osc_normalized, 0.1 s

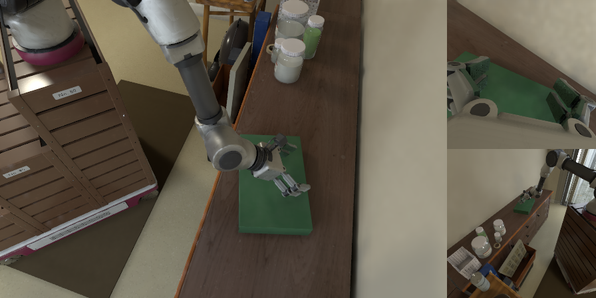R 723 -707 705, 76 -29 -58, -35 -94 0, 112. Camera 353 -948 1386, 28 49 -83, 88 -48 1

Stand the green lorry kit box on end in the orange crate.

[-0.003, 0.000, -0.007, 0.000, 0.000, 0.000, -1.00]
